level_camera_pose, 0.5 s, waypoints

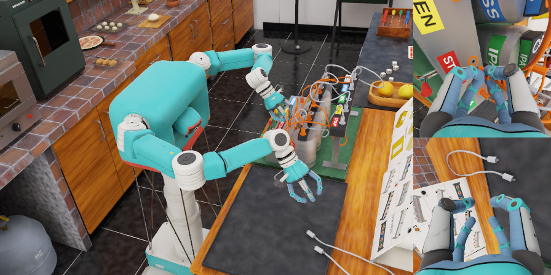R 228 974 959, 46 79 -40, 5 43 90, 36, tips 0 -24 123, 25 0 123, 0 25 124, -25 0 123. L 225 1000 1436, 52 78 -35, 85 -46 26, 5, tips 0 13 121, 4 0 117, 0 -5 116, -16 0 122. Base. Camera 1138, -7 59 80, 99 11 0
R557743490546579460505543590036t500500500i500500500m500500500r500500500 L556750609552578465585454526005t500500500i500500500m500500500r500500500 B500500500

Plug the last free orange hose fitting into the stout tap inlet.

Rt500500501i501500500r500500501 L558755610551579465586456526000t500478485i479500483m500522484r534500473
